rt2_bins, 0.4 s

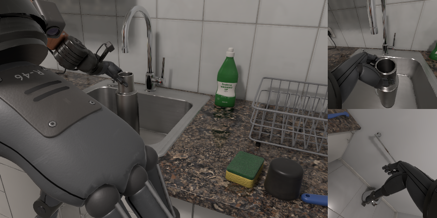R 523 79 262, 0 0 -100, 100 0 0, 81, tips 13 -10 103, 18 89 104, 3 90 105, -11 90 102. L 136 708 130, 58 40 -70, 55 -84 -3, 48, tips 12 -9 105, 17 -69 105, 2 -70 105, -11 -65 102. Camera 602 -11 405, -37 83 -41, 91 41 1

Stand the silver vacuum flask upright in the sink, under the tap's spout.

0 128 128 128 128 128 128 0 128 128 128 128 128 128 128 128 128 128 128 128 97 166 98 128 128 133 151 128 128 128 128 128 128 128 128 128 128 128 128
